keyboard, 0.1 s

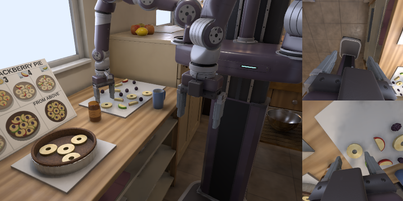R -230 442 987, 0 100 0, 73 0 68, 72. L 131 289 521, 0 100 0, -81 0 59, 94. Base. Camera 502, 0 42 91, 100 0 0

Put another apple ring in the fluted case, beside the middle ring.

R> f1 w1
